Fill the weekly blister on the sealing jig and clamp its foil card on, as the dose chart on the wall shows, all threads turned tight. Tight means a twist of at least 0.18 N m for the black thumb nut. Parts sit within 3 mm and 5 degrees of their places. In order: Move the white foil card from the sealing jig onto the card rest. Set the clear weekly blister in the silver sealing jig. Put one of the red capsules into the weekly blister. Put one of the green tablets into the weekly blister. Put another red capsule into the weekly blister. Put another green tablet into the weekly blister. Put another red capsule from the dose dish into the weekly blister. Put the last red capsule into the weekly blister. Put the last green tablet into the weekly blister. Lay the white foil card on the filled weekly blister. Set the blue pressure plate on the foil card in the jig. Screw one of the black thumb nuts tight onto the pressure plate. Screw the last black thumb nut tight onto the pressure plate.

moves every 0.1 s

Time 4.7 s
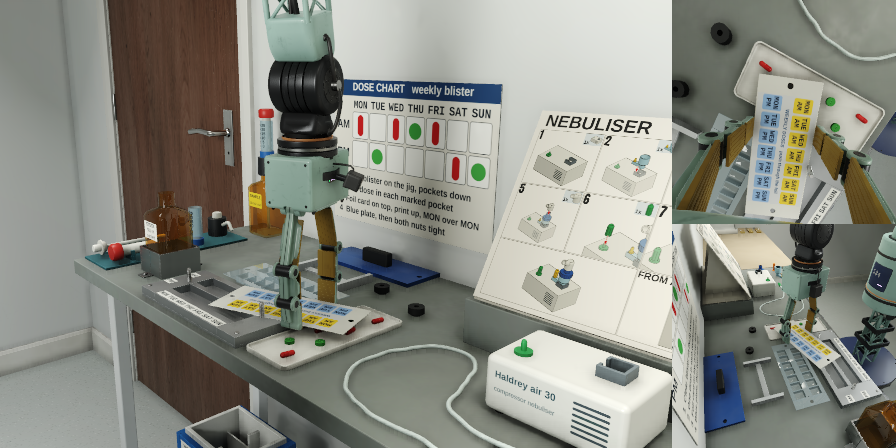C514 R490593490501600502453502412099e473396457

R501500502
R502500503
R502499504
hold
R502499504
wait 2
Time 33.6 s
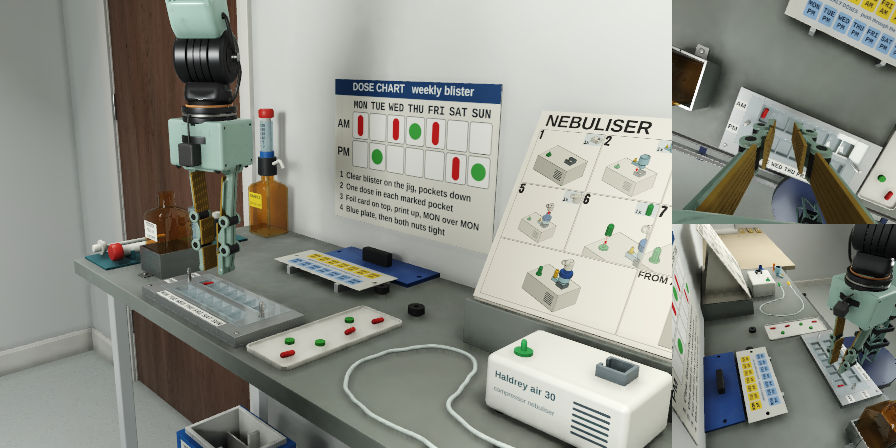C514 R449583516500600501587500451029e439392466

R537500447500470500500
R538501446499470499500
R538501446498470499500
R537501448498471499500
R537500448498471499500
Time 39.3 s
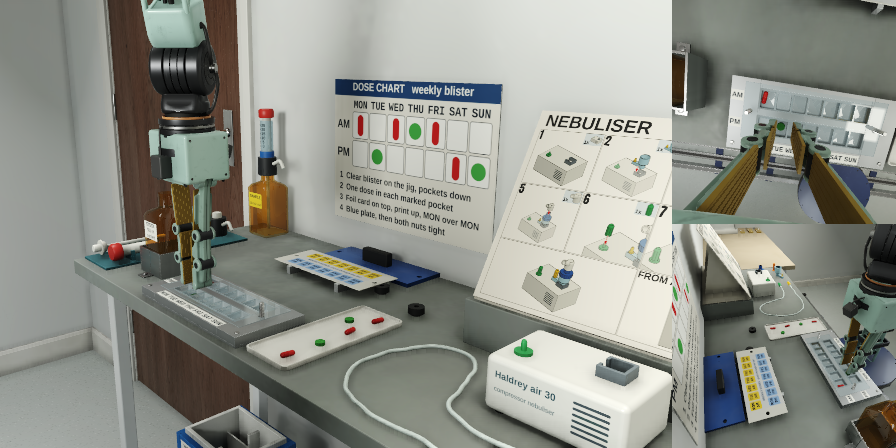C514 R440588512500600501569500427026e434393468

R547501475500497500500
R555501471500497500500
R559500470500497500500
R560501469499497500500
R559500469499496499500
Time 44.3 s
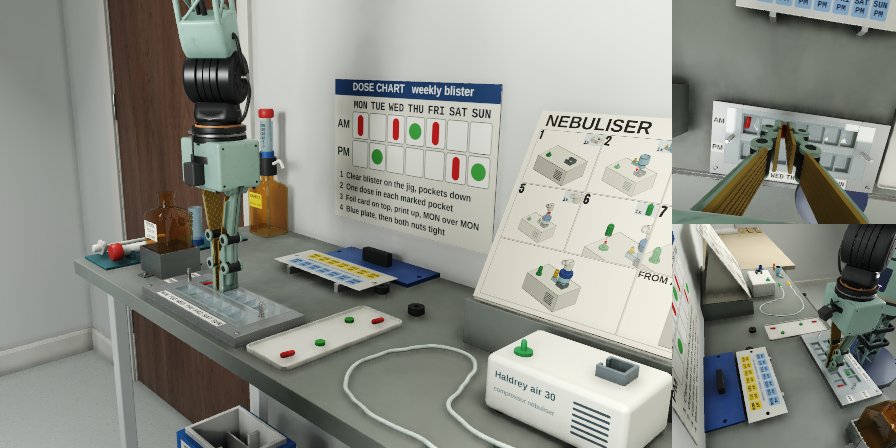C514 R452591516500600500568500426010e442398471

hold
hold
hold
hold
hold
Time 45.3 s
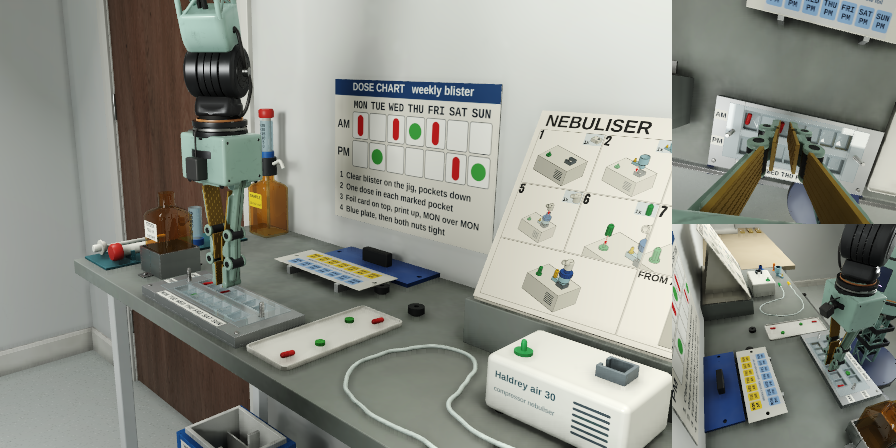C514 R453588515500600501575500434014e442396469

R533495483500474500500
R546499477500470500500
R552499474500468500500
R555500473500467499500
R556501472499467499500
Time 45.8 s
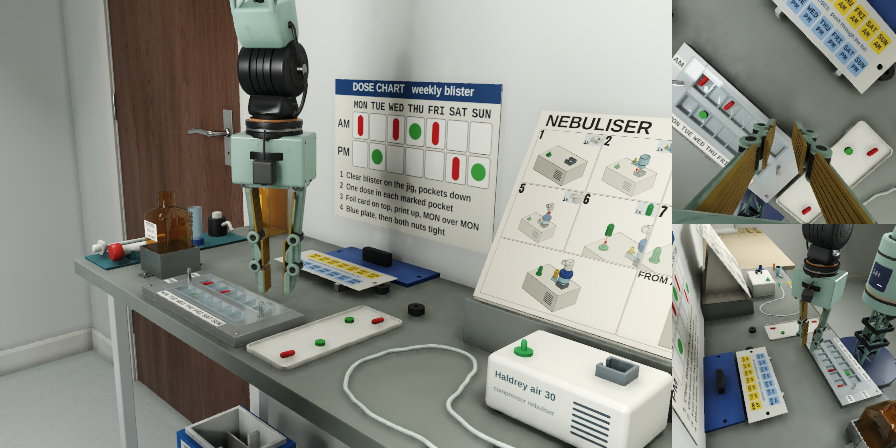C514 R478588503499600501599501484029e460394462

R554501472499467499500
R555501473499467499500
R550501475499470498500
R543500478500474498500
R528503485500480498500
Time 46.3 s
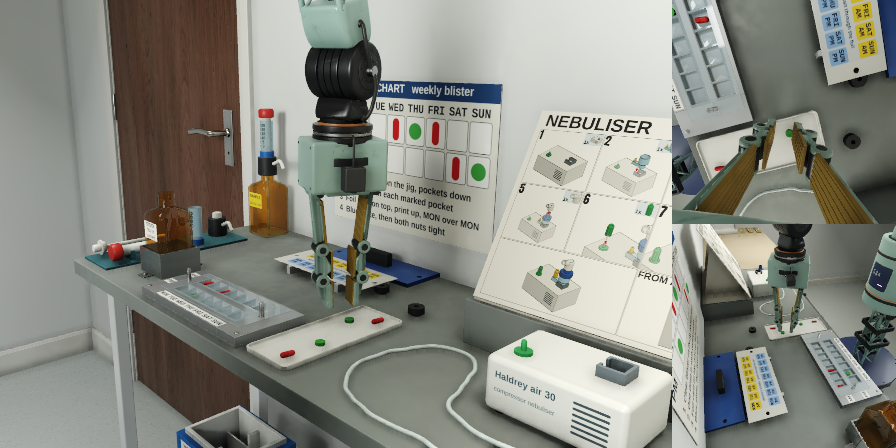C514 R503588490499600501593501536029e480394452

R514506492499486498500
R503507499499492498500
hold
R500500500499499499500
hold
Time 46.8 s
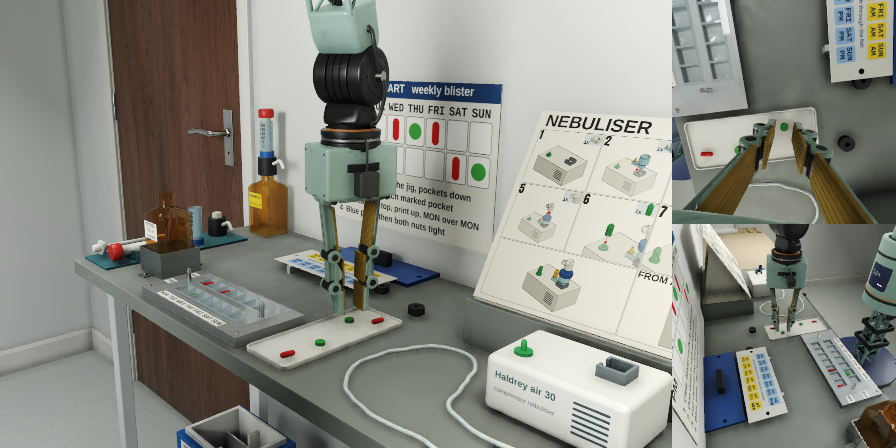C514 R505590489500600501589500546029e482396452

hold
R499506500500500500497
R500511500
R500514501
R500510500
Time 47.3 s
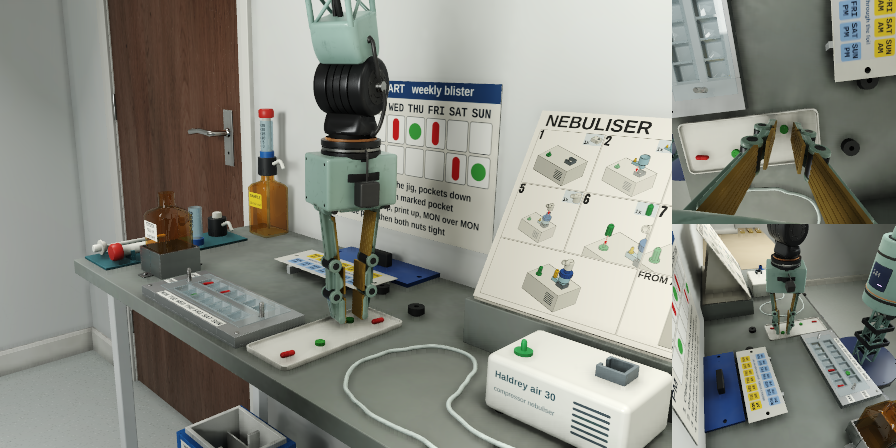C514 R505594489500600500589500546026e483398454

R500506500
hold
hold
R500500500500500500487
hold
hold
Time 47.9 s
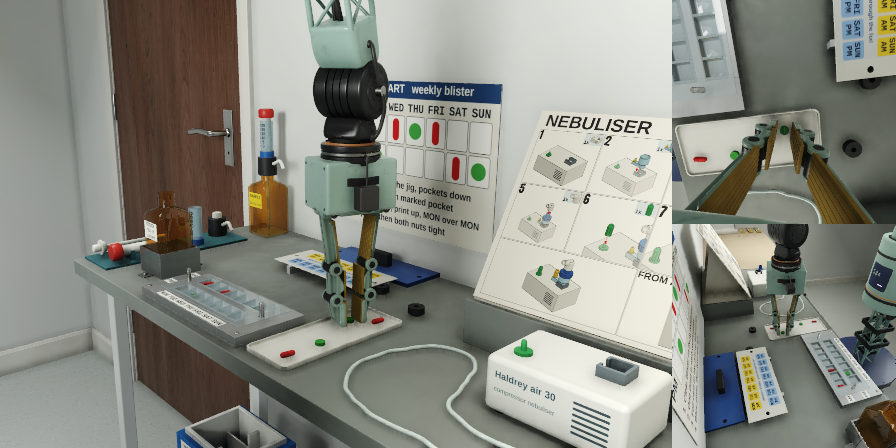C514 R505595489500600500589500546017e484400455

hold
hold
hold
R499493501500505500500
R496486502500511500500
R484484507500520500500
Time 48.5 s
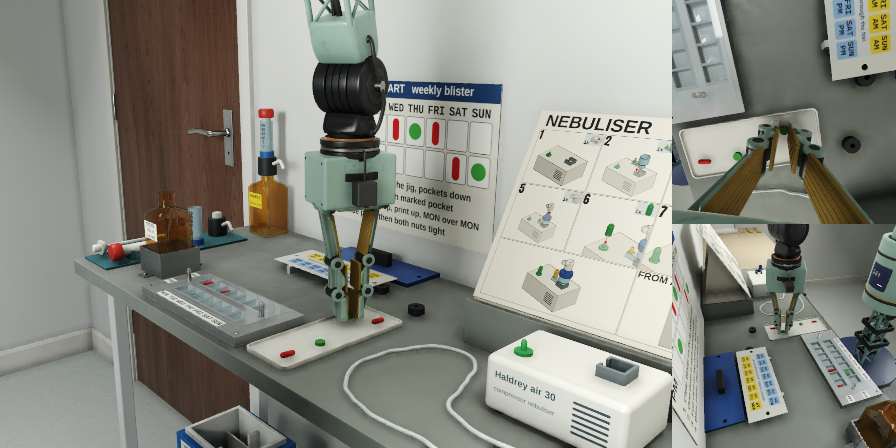C514 R505593490500600500591500542014e482397453

R469490513500528500500
R457495519500532500500
R451497521500533500500
R449498522500533500500
R449498523500533501500
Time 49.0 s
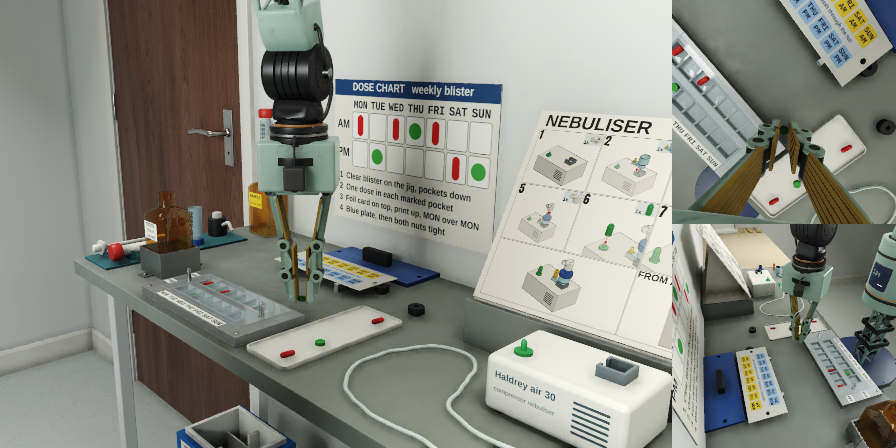C514 R486589497501600500600499491014e465394460

R450497522500533501500
R451497522501533502500
R453499520501531502500
R463502516501527502500
R474506511500521501500
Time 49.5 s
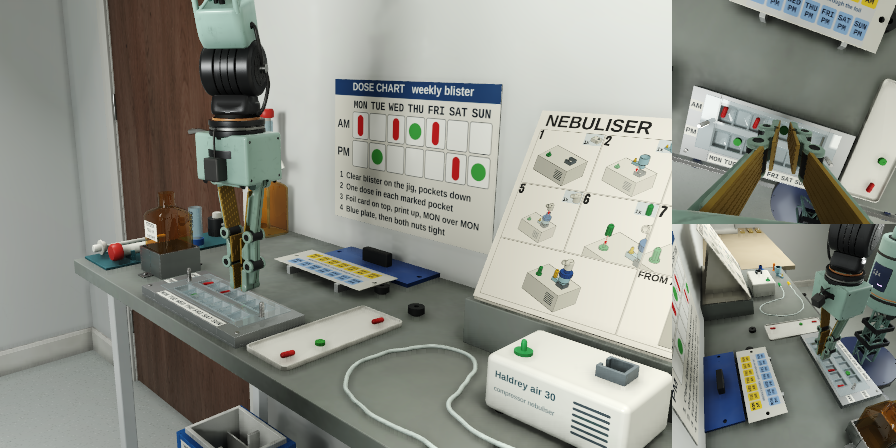C514 R460588509501600500576499435014e447394466

R488508505500513502500
R496508501501506502500
R501505500501502501500
R500502500501501501505
hold
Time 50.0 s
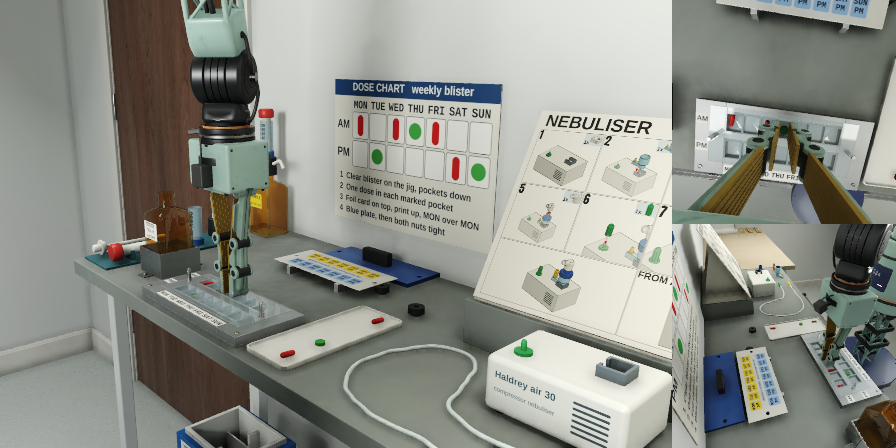C514 R456591510501600500567500426014e445396469

hold
hold
R501500500500499500507
hold
R500500500
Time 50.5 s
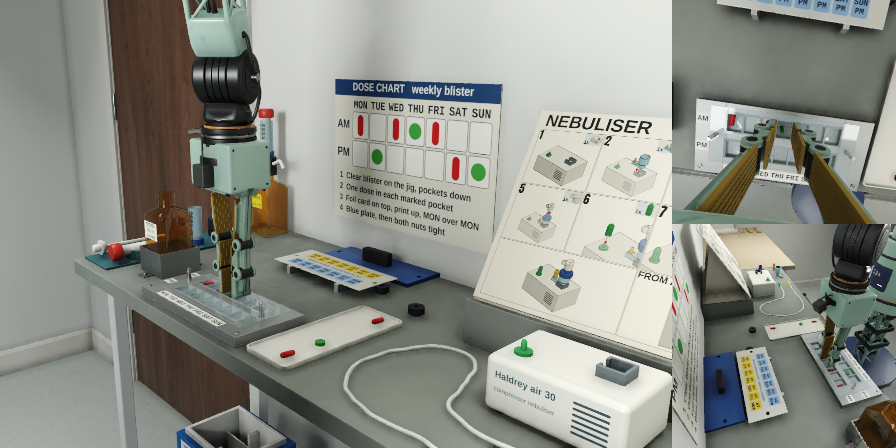C514 R456591510500600501568501426027e446396468

hold
hold
hold
hold
hold
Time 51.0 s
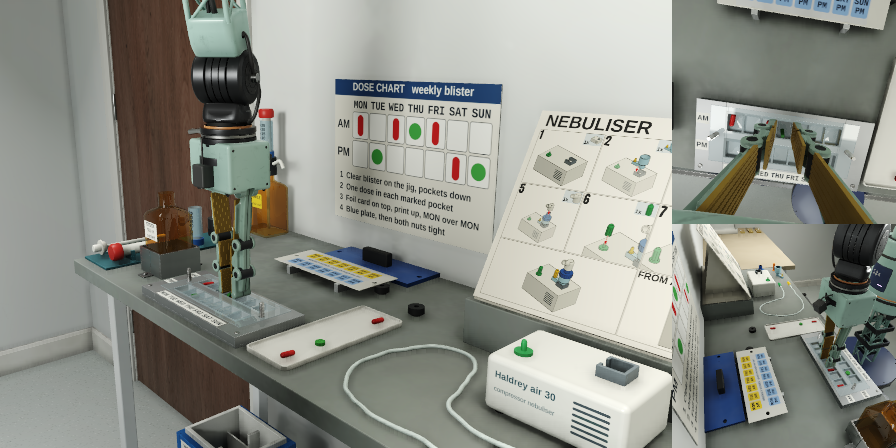C514 R456591510500600501568501426026e446396468

hold
hold
R498496499500493500500
R496493498500486500488
R495495497500483500500
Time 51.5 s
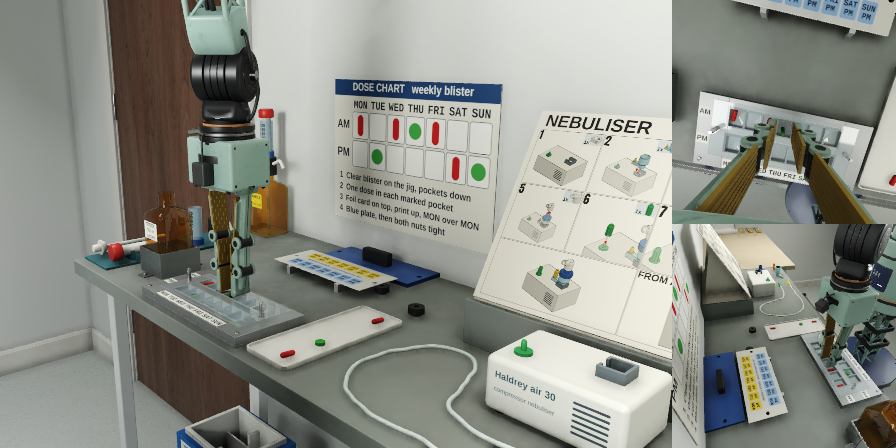C514 R456590510500600501574501433026e445395468

R496500498500485500500
R497504499500491500500
R499504500
R500504500
R500504500500500500500
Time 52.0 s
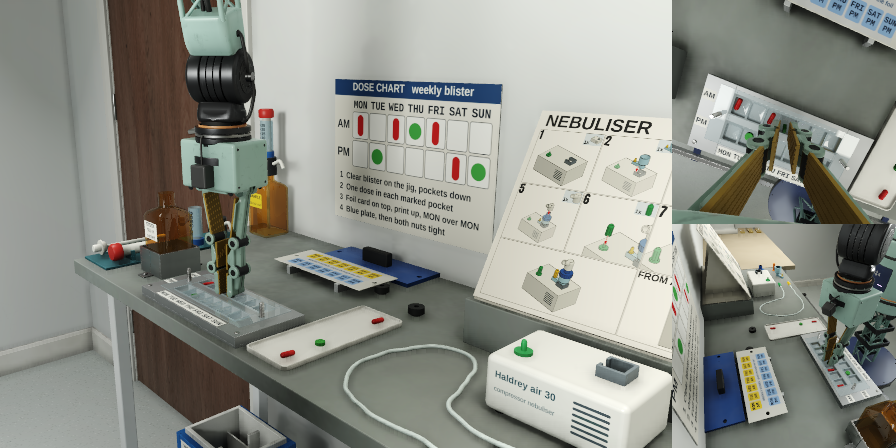C514 R454591509500600501583501444015e445396468

R500502500
hold
hold
R500501500500500500492
R500500500
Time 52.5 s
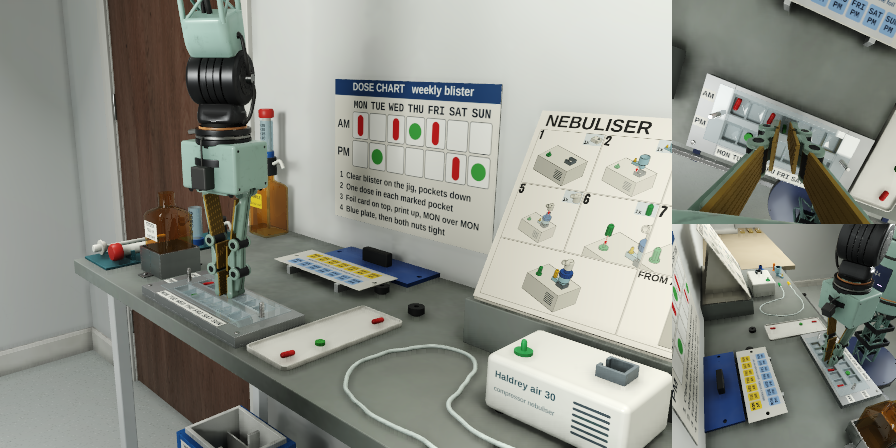C514 R455591509500600501583500444014e445396469

hold
hold
hold
hold
R501500503500507500500
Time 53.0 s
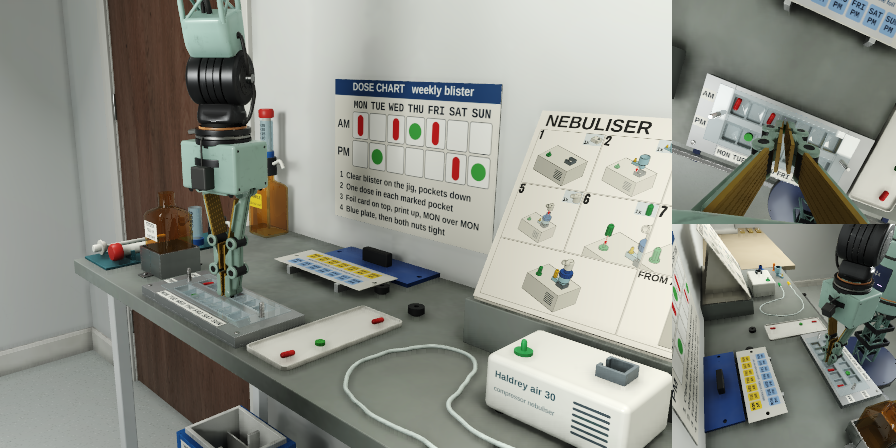C514 R454591509500600501583500444004e445396469

R501500505500515500500
R501500506500517500500
R501500505500515500508
R501500503500509500500
hold
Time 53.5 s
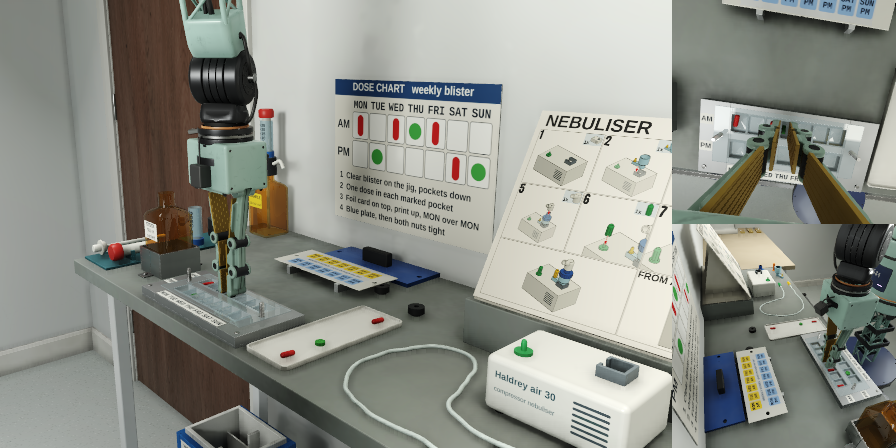C514 R455591512500600500567500426014e445397469

hold
R500500500500500500500
R502500498
R504499496
R505499495
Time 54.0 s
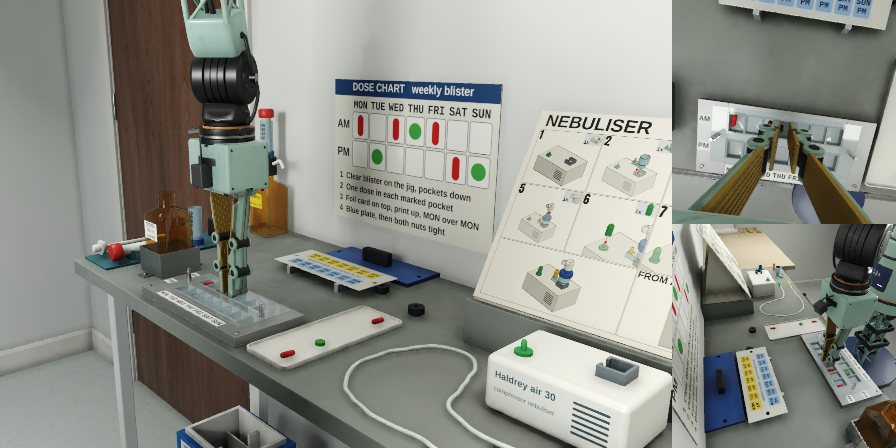C514 R456591511500600500567500426014e445397469

R504499495500500500513
R503500497
hold
hold
hold
hold
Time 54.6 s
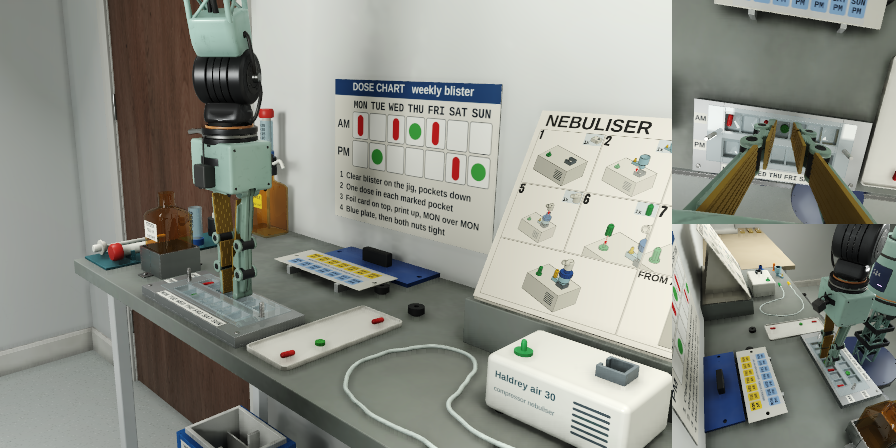C514 R457591510500600500567500426027e446396468

R502494499500501500500
R507488497500502500495
R521489492500503500500
R535496487500503500500
R550501481500503500500
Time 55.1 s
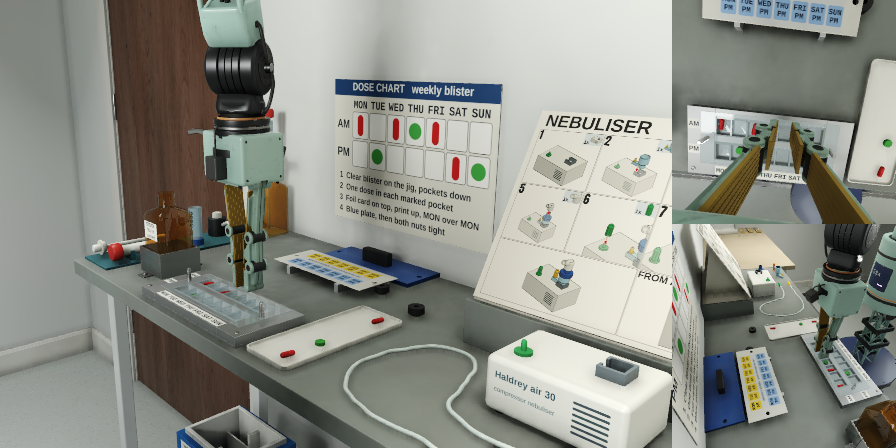C514 R463587508500600501565500424022e452393464

R559501478500504500500
R564501477500504500500
R565501477499504500500
R563500476499504499500
R561500477499504498500
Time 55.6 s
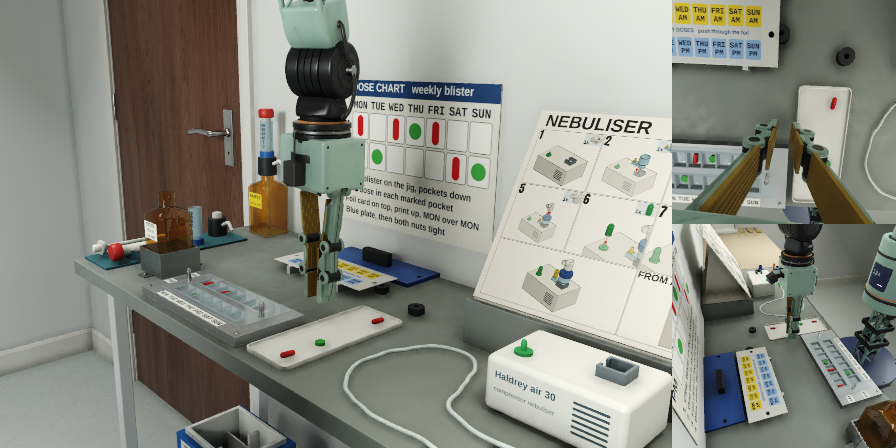C514 R497588495498600501559501420022e476394455

R554501480500503498500
R545501484500503498500
R528504489
R514507495499502498500
hold
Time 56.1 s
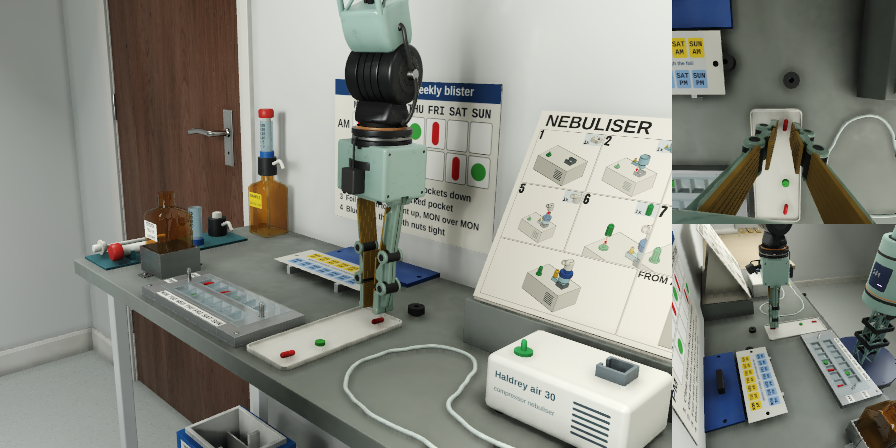C514 R516589488499600501555502417022e490397448

R501502501
hold
hold
R500506500500499500492
R500511500
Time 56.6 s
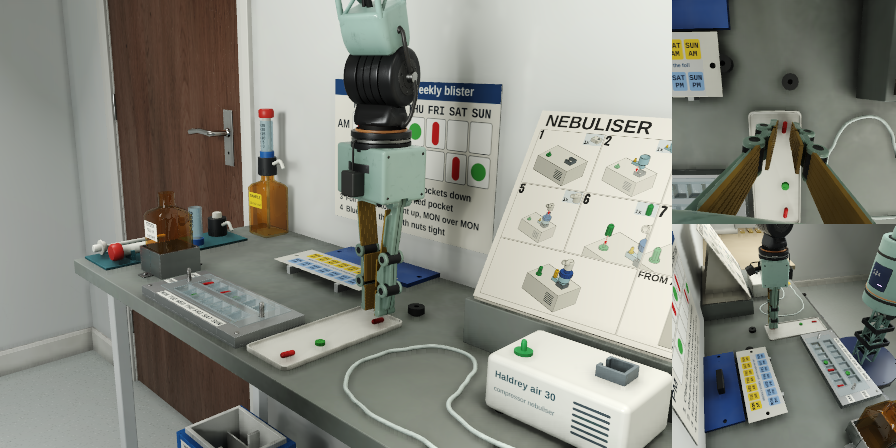C514 R516590488500600500556500417021e489398449

R501514500500499500500
R500511500
R500505500
hold
hold
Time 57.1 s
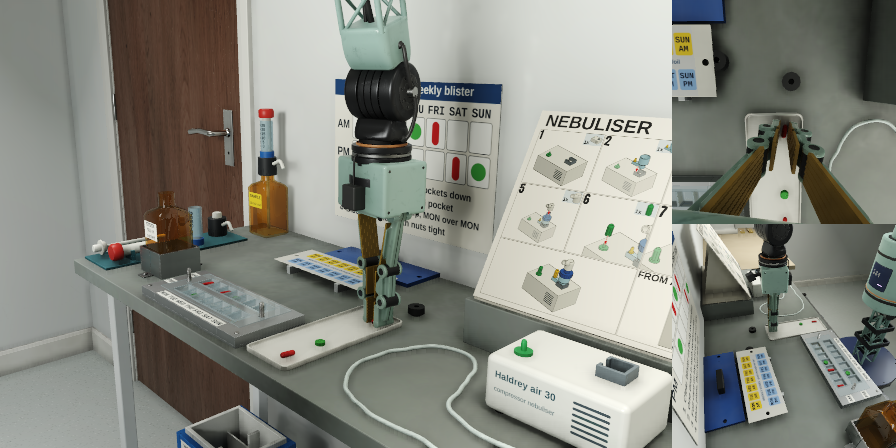C514 R517595488500600500556500417014e491401451

R500500500500500500494
hold
hold
hold
hold
hold
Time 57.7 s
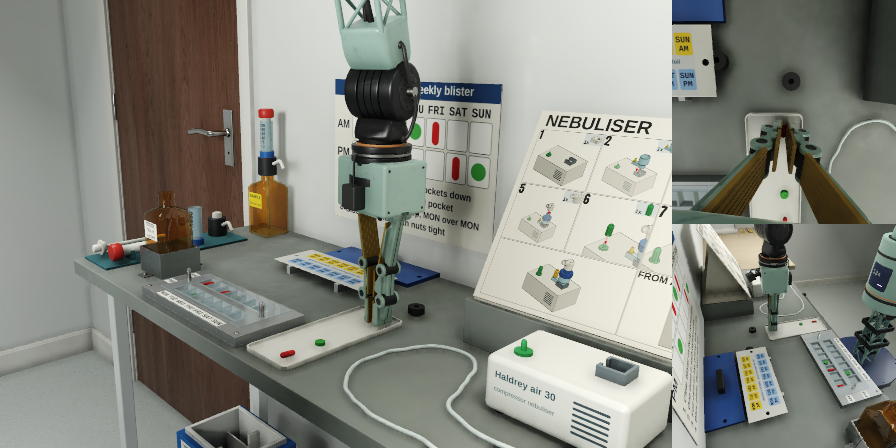C514 R517595488500600500556500417008e491401451

R498491501
R493484502500499500500
R479484506500497500500
R463491511500496500500
R449497517499496500500
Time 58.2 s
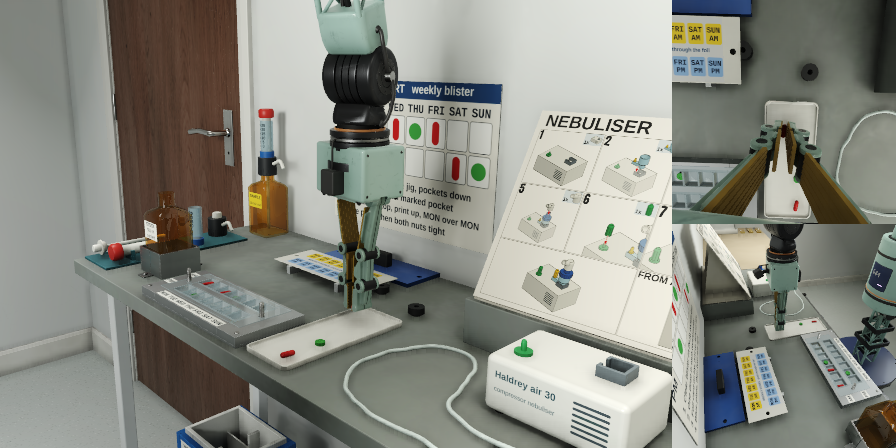C514 R509590491500600501559501419008e484396452

R440497519499497500500
R437497520500497500500
R437497519500496501500
R439497519500496501500
R442499519500496502500
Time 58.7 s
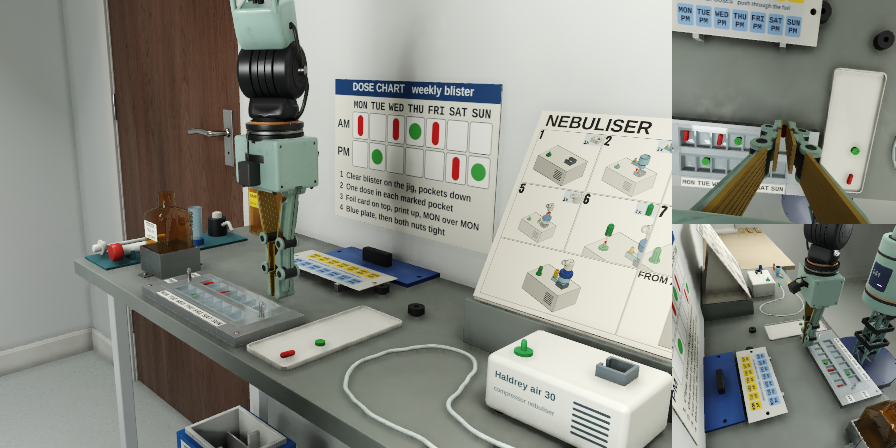C514 R474588501502600500565499424008e460393461

R451500515500497502500
R464503511500497502500
R481508506
R493510502
R500507500501500502500
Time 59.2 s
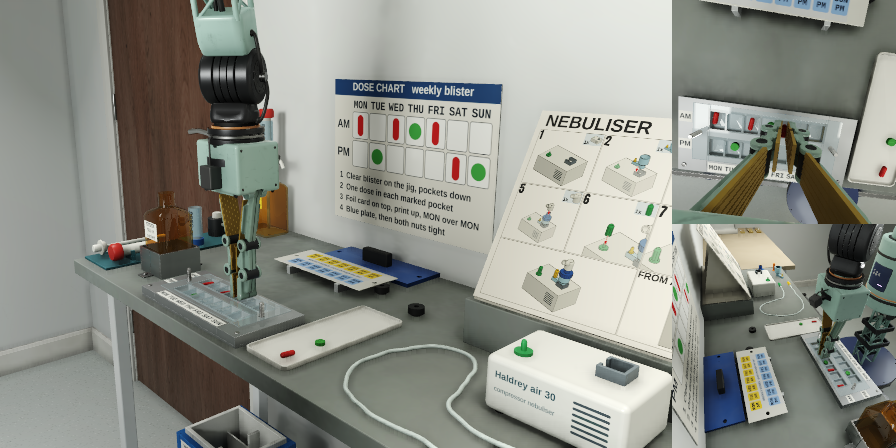C514 R461591505501600499567499426008e449395467

R501502500501500501506
hold
hold
hold
hold
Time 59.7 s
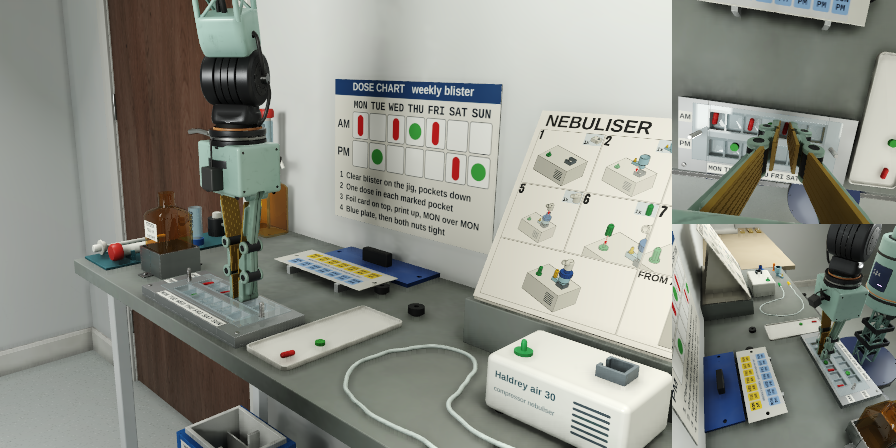C514 R461591505500600500567500426014e450396467

hold
hold
hold
R500491499
R501482496500501500509
R507479485500502500500
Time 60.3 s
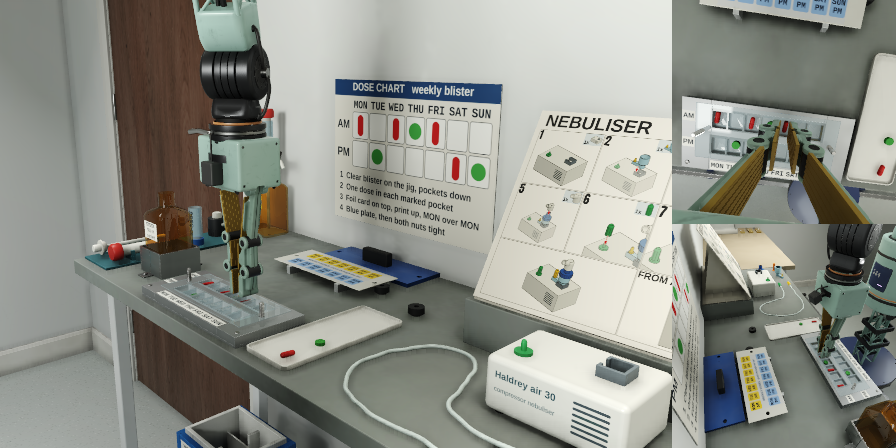C514 R461588505500600500567500426014e449393465

R513484472500503500500
R520492459500504500500
R522497449500505500500
R525501446499505500500
R525501445499504500500
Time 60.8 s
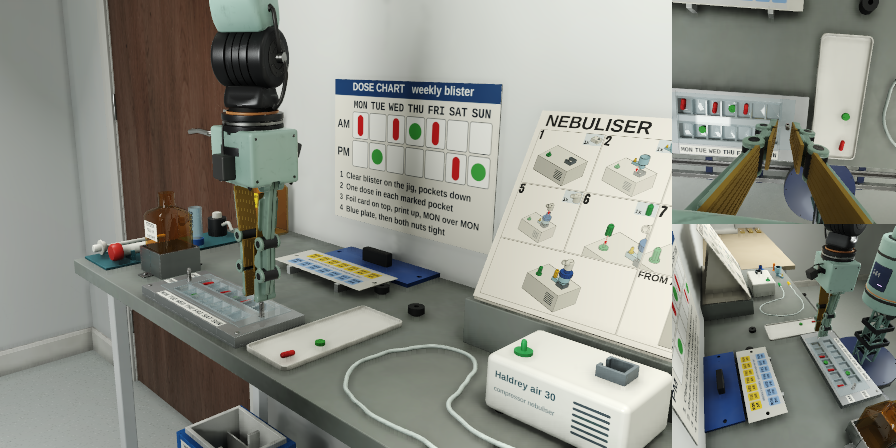C514 R471583484500600502561501421023e459385454

R525500445498504500500
R524502447498504500500
R519506456498504500500
R514512468498503500500
R507516484498502501500
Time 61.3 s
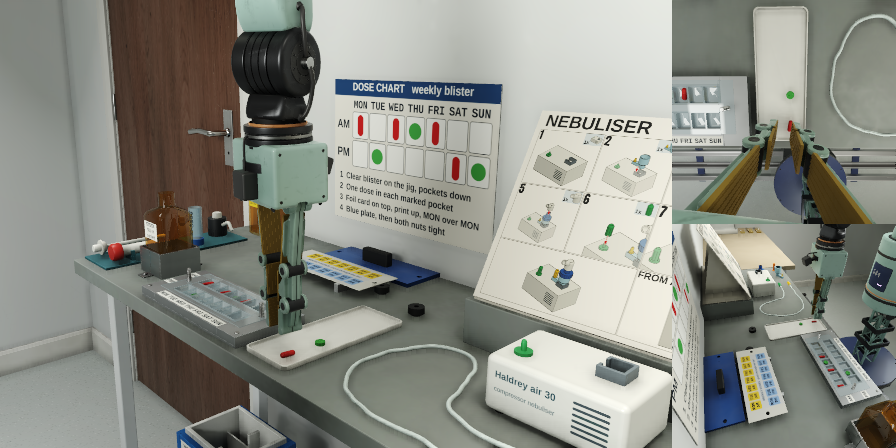C514 R482586459501600501556501417023e475384446

R503515495
R501509501
R501503501500500500500
hold
hold
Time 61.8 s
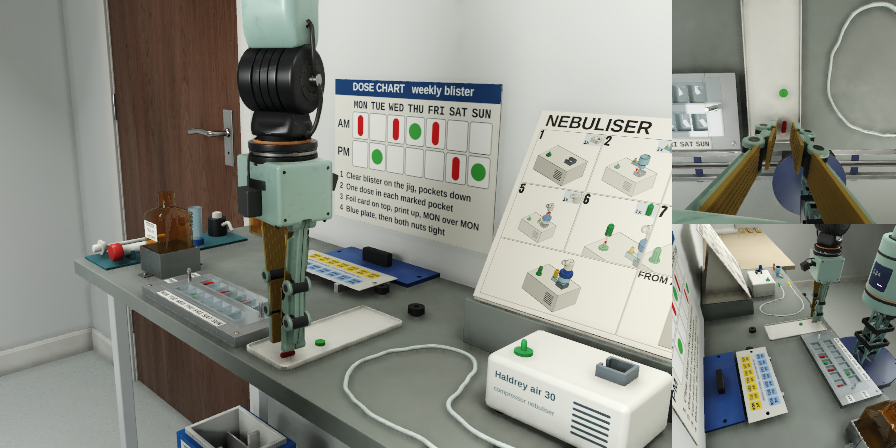C514 R483590458500600501555500417023e478388448

R500506500500500500492
R500511500
R500513500500501500500
R500510500
R500505500
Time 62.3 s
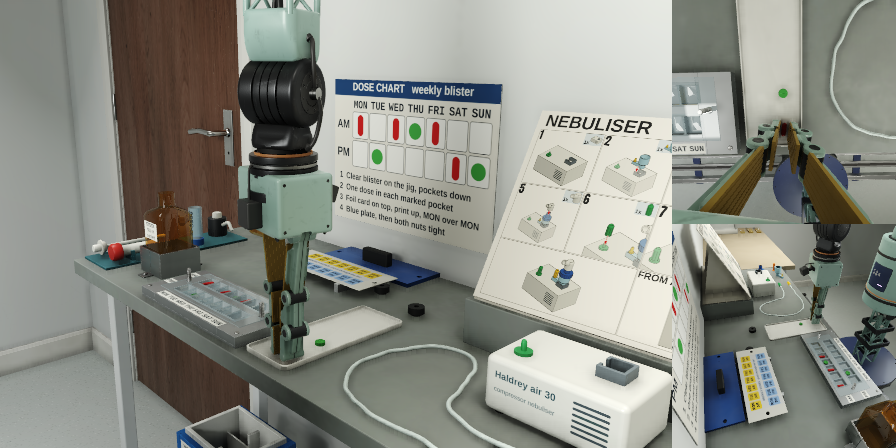C514 R483594458500600500554500416015e479392451

hold
hold
R500501500500500500494
hold
hold
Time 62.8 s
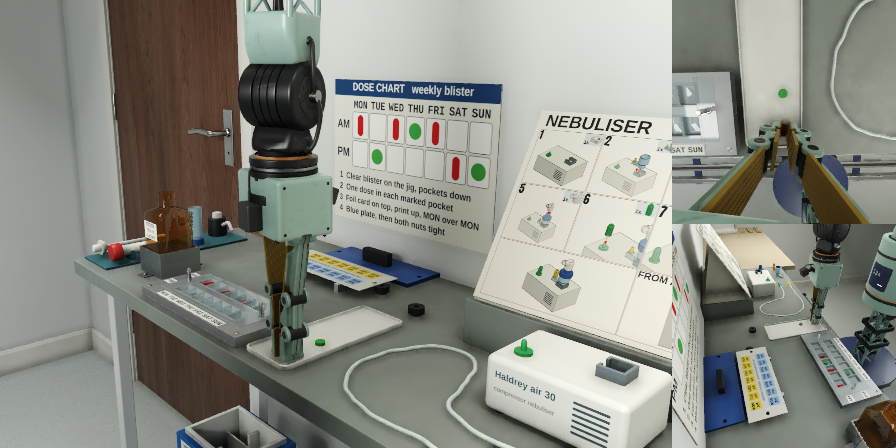C514 R483595458500600500554500416008e479393451

hold
R500500500500500500497
hold
hold
hold
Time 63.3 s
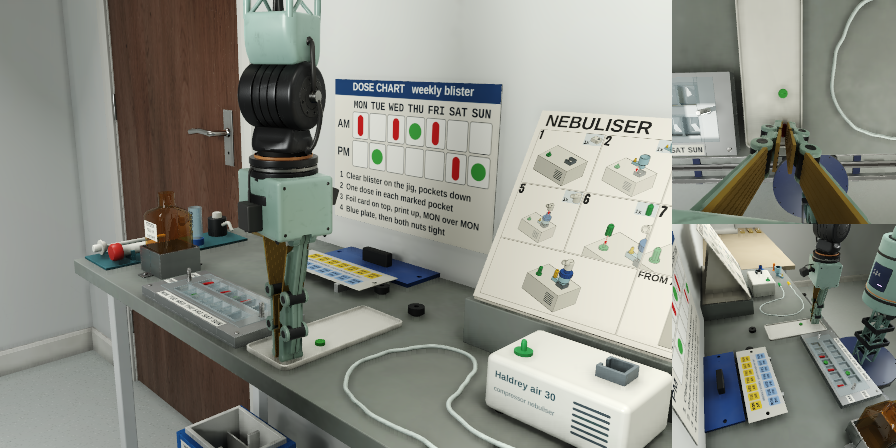C514 R483595458500600500554500416007e479393451

R499492501500499500500
R496484505500498500500
R487484517500497500500
R477490531500496500500
R468496542500494500500
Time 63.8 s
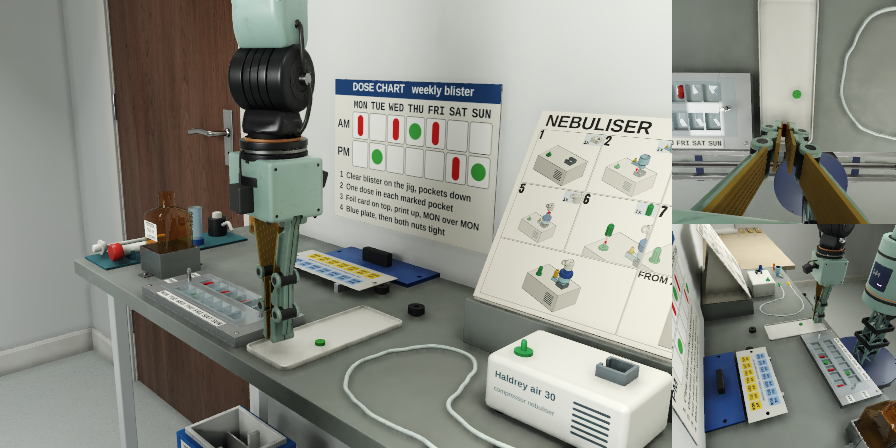C514 R478590464500600500558500418007e471388452

R463496548500494500500
R462496550500494500500
R462497549500494500500
R469500539501495501500
R477504529502496501500
